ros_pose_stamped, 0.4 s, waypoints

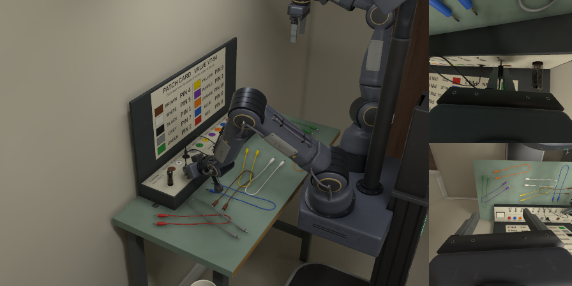R 394 -308 464, 0 0 -100, -10 100 0, 100. L 568 210 92, 78 -30 -55, 35 94 -1, 10. Base. Camera -248 1397 1110, 43 -73 -53, -86 -51 0
right_pose: {position: {x: 0.3937, y: -0.3076, z: 0.4643}, orientation: {x: 0.050, y: -0.999, z: -0.002, w: 0.000}}
right_gripper: {position: 0.1000}
left_pose: {position: {x: 0.5680, y: 0.2100, z: 0.0915}, orientation: {x: 0.156, y: 0.866, z: -0.087, w: 0.468}}
left_gripper: {position: 0.0104}
base: {forward: 0.0000, left: 0.0000, turn_left: 0.000}

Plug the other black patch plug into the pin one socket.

right_pose: {position: {x: 0.3936, y: -0.3077, z: 0.4643}, orientation: {x: 0.050, y: -0.999, z: -0.002, w: 0.000}}
left_pose: {position: {x: 0.5676, y: 0.2100, z: 0.0857}, orientation: {x: 0.156, y: 0.866, z: -0.087, w: 0.467}}
left_gripper: {position: 0.0000}
base: {forward: -0.0002, left: -0.0002, turn_left: 0.000}
